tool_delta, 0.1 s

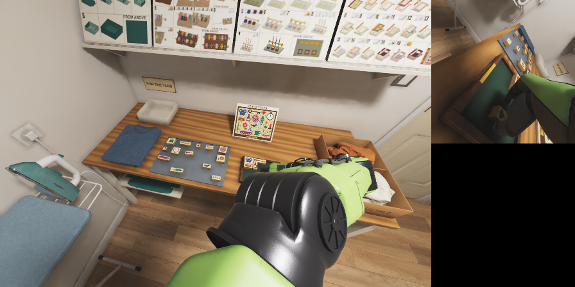R 327 782 455, 12 92 38, -97 3 23, 18, tips 15 23 125, 15 69 126, 7 44 73, -10 40 65. Base. Head -52 49. Camera 828, 0 75 66, 100 0 0

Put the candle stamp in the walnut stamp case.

R494500488500506499499t501501500i500500500m500500501r500500501 B500500500 E501500
